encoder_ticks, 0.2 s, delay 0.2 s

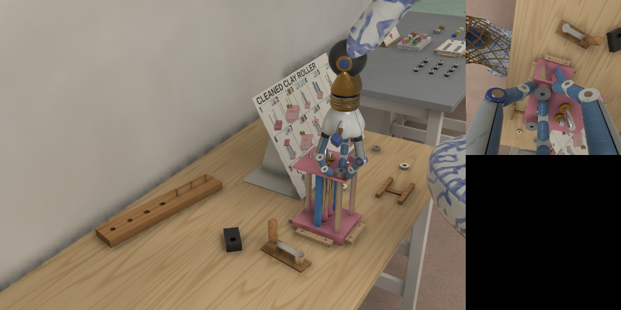R joints -71 24 -18 124 13 34 28, 268 311 197, 0 0 -100, 96 27 0, 29, tips 0 -22 147, 21 12 147, -19 10 146. Torso joints 585. Base. Camera -532 914 785, 80 -35 -48, -42 -90 -5
1235,2324,1847,3455,2200,2431,2371,29,0,-22,147,21,12,147,-19,10,146,585,0,0,2048

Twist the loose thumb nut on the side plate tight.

1283,2326,1897,3456,2176,2420,2220,7,0,-18,146,17,10,145,-15,8,146,585,0,0,2048
